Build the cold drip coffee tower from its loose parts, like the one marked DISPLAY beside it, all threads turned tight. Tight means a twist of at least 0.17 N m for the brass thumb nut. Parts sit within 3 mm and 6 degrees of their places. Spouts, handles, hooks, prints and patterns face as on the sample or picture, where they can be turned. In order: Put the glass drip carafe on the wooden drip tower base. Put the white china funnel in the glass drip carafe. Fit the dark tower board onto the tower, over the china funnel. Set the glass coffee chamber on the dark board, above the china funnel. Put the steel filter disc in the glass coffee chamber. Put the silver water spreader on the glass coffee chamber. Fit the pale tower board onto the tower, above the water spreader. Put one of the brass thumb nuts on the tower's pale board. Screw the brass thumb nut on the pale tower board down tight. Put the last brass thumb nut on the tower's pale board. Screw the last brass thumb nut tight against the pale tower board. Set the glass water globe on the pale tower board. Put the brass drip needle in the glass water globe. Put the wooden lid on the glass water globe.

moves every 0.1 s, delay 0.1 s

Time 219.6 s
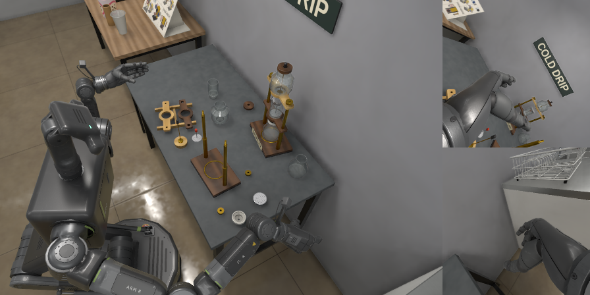C553 R574745345548571552574500433047t515505624i515589625m506544574r490540566l479539560e473725286 L417694491597488479478493403096t515512623i521394624m504394625r487393622l472396602e362774454

B508527510
B512539515
B515549519
B517556521
R500499500 B518559522
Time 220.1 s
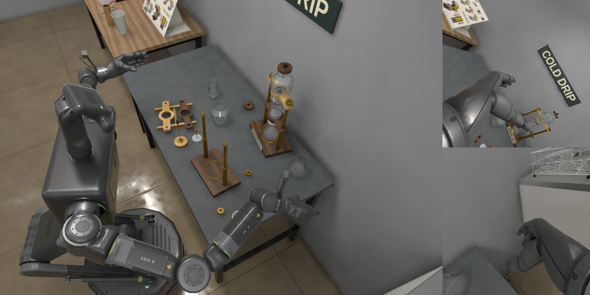C553 R578745375545571555577500437047t515505624i515589625m506544574r490540566l479539560e480725307 L414694512598488484483493402096t515512623i521394624m504394625r487393622l472396602e362774469

B517558521
B515553520
B513546517
B511536513
B507523509
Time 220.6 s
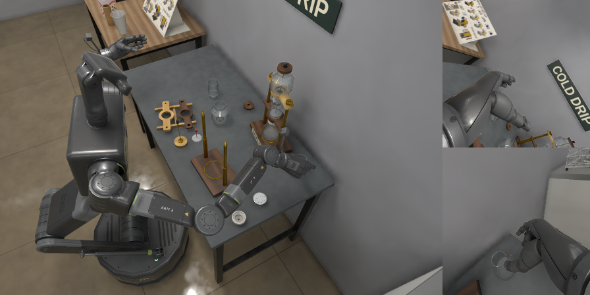C553 R582745419541571557582500442047t515505624i515589625m506544574r490540566l479539560e489725345 L408695544599488491490492401096t515512623i521394624m504394625r487393622l472396602e359774498

B503510504
hold
hold
hold
hold
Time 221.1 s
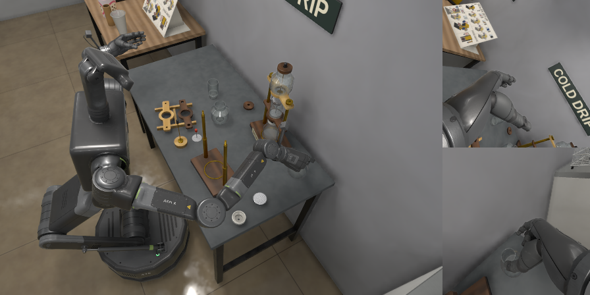C553 R583745424540571558582500443047t515505624i515589625m506544574r490540566l479539560e491726352 L407694547599489492491493401096t515512623i521394624m504394625r487393622l472396602e358774504

hold
hold
hold
hold
R499503499
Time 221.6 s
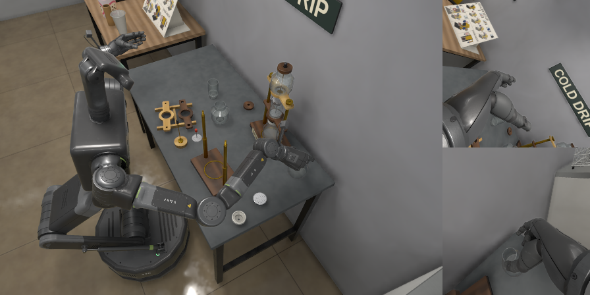C553 R583745425540571558582500443047t515505624i515589625m506544574r490540566l479539560e491725353 L407694548599488492491493401096t515512623i521394624m504394625r487393622l472396602e358774504

R499507499
R499513499
R499515498
R499514498
R499510498
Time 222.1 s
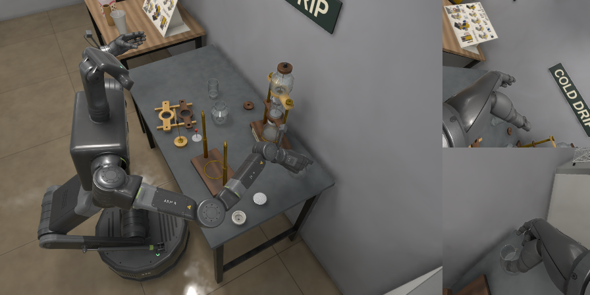C553 R582750425540571558582500443047t515505624i515589625m506544574r490540566l479539560e490728353 L407694548599488492491493401096t515512623i521394624m504394625r487393622l472396602e358774504

R499505499
hold
hold
R501502502
R503507504
R505512507
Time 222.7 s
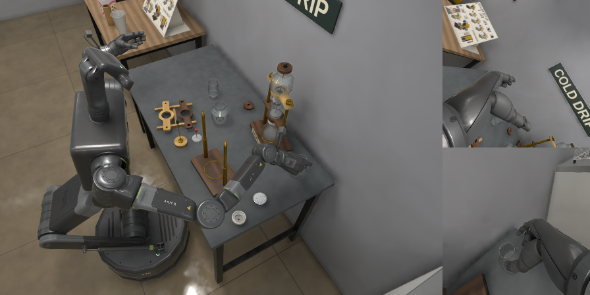C553 R582753425540571558582500443047t515505624i515589625m506544574r490540566l479539560e489730353 L407694548599488492491493401096t515512623i521394624m504394625r487393622l472396602e358774504

R506515508
R505516509
R505515508t499503500i500496500
R504511506t499505500i500494500
R503508504t500505500i500494500
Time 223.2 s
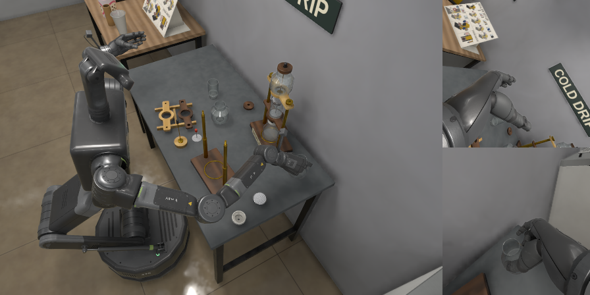C553 R585760429540571558582500443046t515505624i515589625m506544574r490540566l479539560e489732359 L407694548599488492491493401096t515512623i521394624m504394625r487393622l472396602e358774504

R502504502t500505500i500494500
Rt500504500i500494500
Rt500504500i500495500
Rt500503500i500495500
Rt500503500i500495500
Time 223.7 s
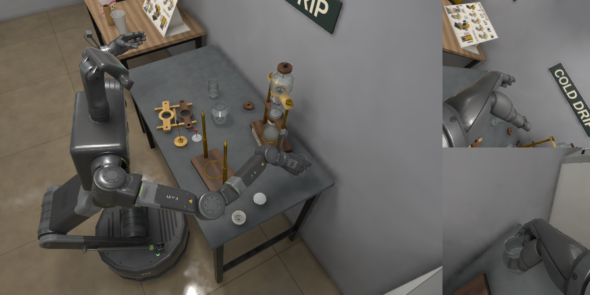C553 R586763431540571558582500443034t515512624i515579625m506544574r490540566l479539560e489733362 L407694548599488492491493401096t515512623i521394624m504394625r487393622l472396602e358774504

Rt500504500i500495500
Rt500504500i500501500
Rt501500500i500501500
R499499499t501507499i501492499m500500499r500500499l500500499
Rt501515498i502483497m500500497r500500497l500500497
Rt502521496i503478495l501500497
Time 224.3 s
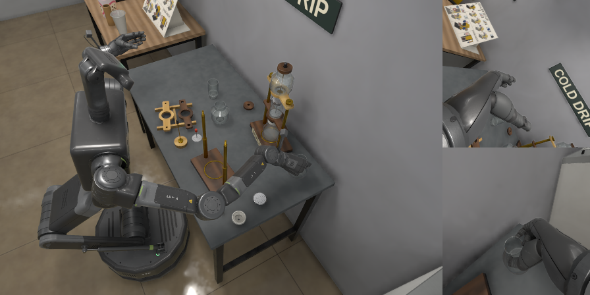C553 R586763431540571558582500443029t515516624i515576625m506543574r490540566l479539559e489733362 L407694548599488492491493401096t515512623i521394624m504394625r487393622l472396602e358774504

Rm500500497r500500497
Rt501522495i502478495m500500497r500500497l501501498
R500495499m500500497l501501498
R500489499m500500497r500500497l500500498e502493497
R499479498t502522496m500500497r500500497l500500498e503489494
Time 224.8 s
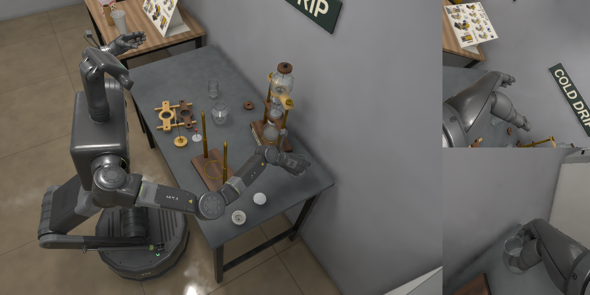C553 R586762431540571558582500443026t514518624i515574625m506544569r490540561l479540555e489733361 L407694548599488492491493401096t515512623i521394624m504394625r487393622l472396602e358774504

R498470495e503487491
R497462488m500500497r500501497l500501498e503486486
R495455481e503483479
R494451475e502481475
R493449473t503522495m500501498r499501499l500501499e500480475
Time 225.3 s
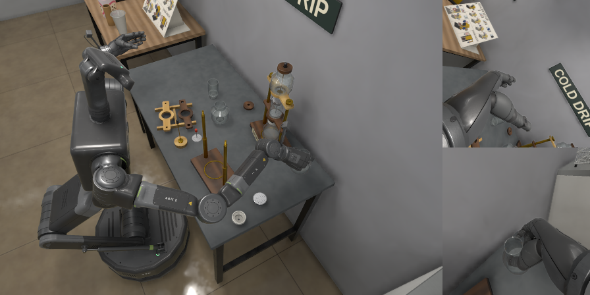C553 R585745425540571558582500443026t514517624i514574625m506544565r490541557l479541552e491726356 L407694548599488492491493401096t515512623i521394624m504394625r487393622l472396602e358774504

R493447472e500478477
R493448473e499478479
R494448473r500502499e499478481
R494448474e498477483
R494452475
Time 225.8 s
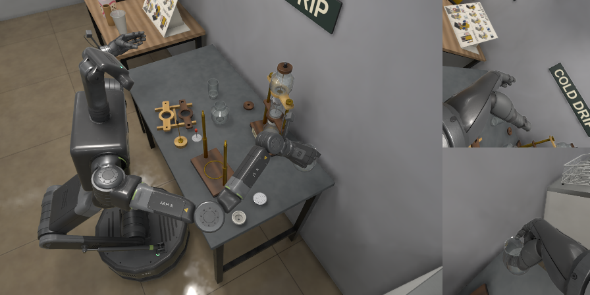C553 R582720412540571558582500443027t515518624i514574625m506545563r490542556l478542551e491715345 L407694548599488492491493401096t515512623i521394624m504394625r487393622l472396602e358774504

R494457478
R495468483
R497477488
R498487493
R499494497
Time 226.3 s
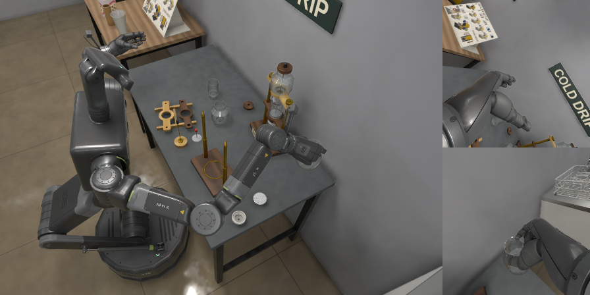C553 R580703403540571558582500443027t515518624i514574625m506545563r490543556l478542551e490707340 L407694548599488492491493401096t515512623i521394624m504394625r487393622l472396602e358774504

hold
hold
B499502500
B495508500
R499498500 B489516500
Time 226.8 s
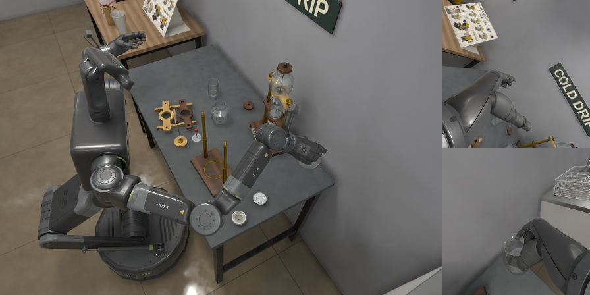C553 R579703403540571558582500443027t515518624i514574625m506545563r490543556l478542551e490707340 L407694548599489492491493401096t515512623i521394624m504394625r487393622l472396602e358774504

Rt501522495 B483525500
B478533501
B473540501
B469546500
B466551500
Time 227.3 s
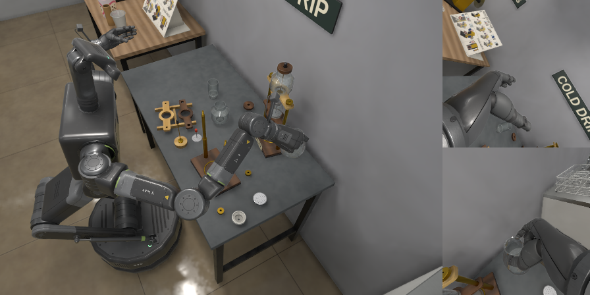C553 R565703417540571558582500443027t514518624i514574625m506545563r490543556l478542551e478707352 L392694562599488492491493401096t515512623i521394624m504394625r487393622l472396602e345774516

B464554500
B463555501
B462557501
B463556500
B464554500
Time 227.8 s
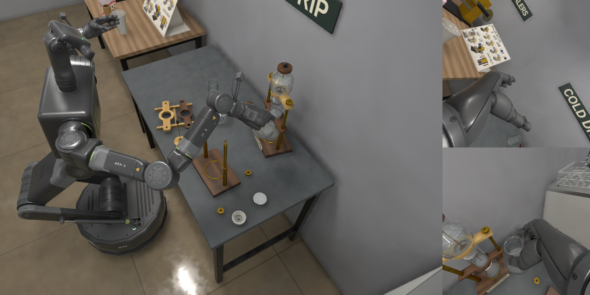C553 R539703442540571558582500443027t514518624i514574625m506545563r490543556l478542551e452707376 L366694587599488492491493401096t515512623i521394624m504394625r487393622l472396602e319774540

B466551500
B469546501
B474540500
B478534500
B483526500
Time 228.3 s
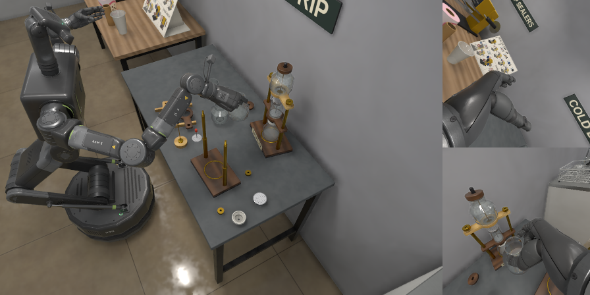C553 R516702463540571558582500443027t514518624i514574625m506545563r490543556l478542551e429707398 L343694607599488492491493401096t515512623i521394624m504394625r487393622l472396602e296774562

B488517501
B494509500
hold
hold
hold
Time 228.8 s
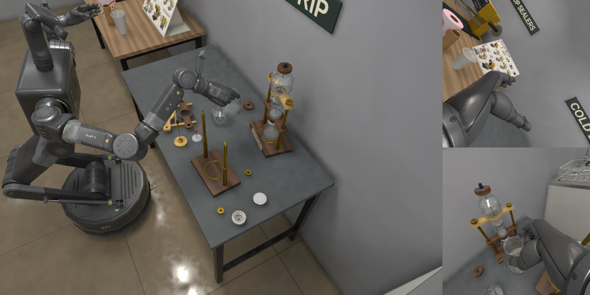C553 R511703468540571558582500443027t514518624i514574625m506545563r490543556l478542551e422707404 L338694612599488492491493401096t515512623i521394624m504394625r487393622l472396602e289774569

hold
hold
hold
hold
hold
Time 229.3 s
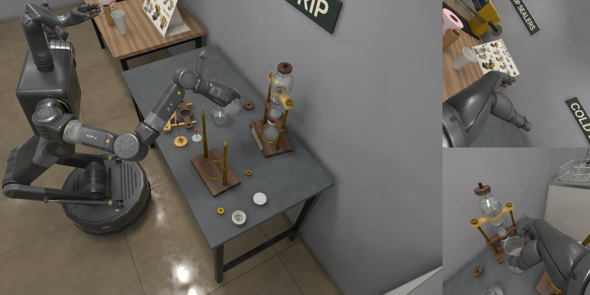C553 R511703468540571558582500443027t514518624i514574625m506545563r490543556l478542551e422707404 L338694613599488492491493401096t515512623i521394624m504394625r487393622l472396602e289774569

R499499493
R497499486500501500500
R495500474500503500500
R493500465500505500500
R490502455500506500500
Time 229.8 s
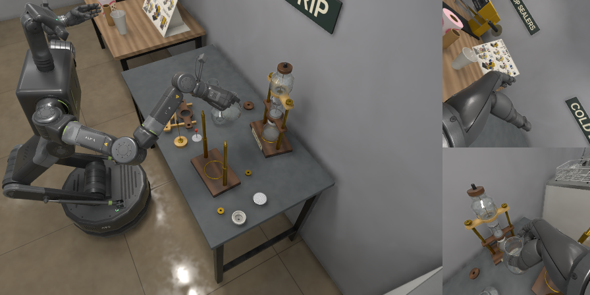C553 R510703464541571557582500442027t514518624i514574625m506545563r490543556l478542551e421707401 L338694613599488492491493401096t515512623i521394624m504394625r487393622l472396602e289774569

R486504451500508500500
R481508450500511500500e479505463
R476512455500512500500
R472519462500513500500
R470525468500514501500
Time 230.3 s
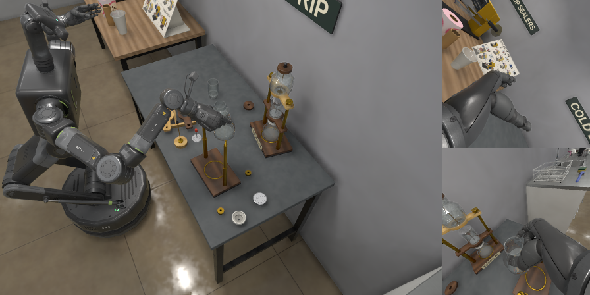C553 R502708438551571549570500428026t514518624i514574625m506545563r490543556l478542551e412711384 L338694612599488492491493401096t515512623i521394624m504394625r487393622l472396602e289774569

R471534475500513501500
R475540481500512501500
R482547488500511500500e484513486
R489550493500510500500e489512492
R496552498500508500500
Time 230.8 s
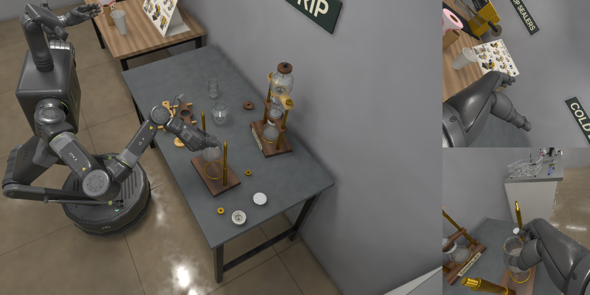C553 R490727427560571537553500415027t514518624i514574625m506545563r490543556l478542551e401717373 L338694612599488492491493401096t515512623i521394624m504394625r487393622l472396602e289774569

R502551502500506500500
R506545505500505501500
R507537506500504501500
R507525505500503500500
R505516504
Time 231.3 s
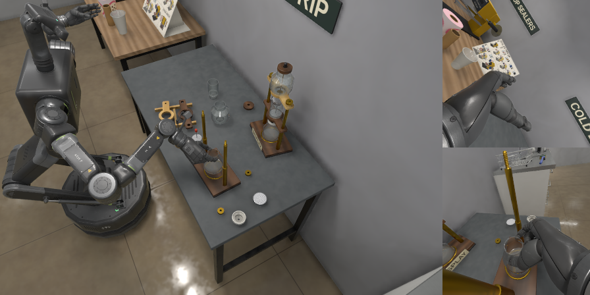C553 R492750428563571532544500410026t514518624i514574625m506545563r490543556l478542551e401726375 L338694612599488492491493401096t515512623i521394624m504394625r487393622l472396602e289774569

R502507502499501500500
R500502501
hold
hold
R500501501501500500500
